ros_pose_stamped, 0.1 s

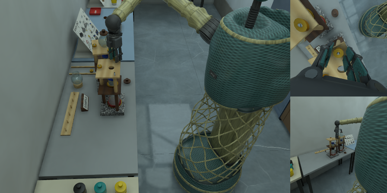R 607 -431 1096, 0 0 -100, -40 92 0, 39. Base. Camera 993 786 1972, -32 -65 -69, -91 42 2
pose: {position: {x: 0.6069, y: -0.4312, z: 1.0957}, orientation: {x: 0.202, y: -0.979, z: 0.002, w: 0.002}}
gripper: {position: 0.0392}
base: {forward: 0.0000, left: 0.0000, turn_left: 0.000}

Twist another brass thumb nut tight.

pose: {position: {x: 0.6072, y: -0.4312, z: 1.0960}, orientation: {x: 0.203, y: -0.979, z: 0.001, w: 0.002}}
gripper: {position: 0.0003}
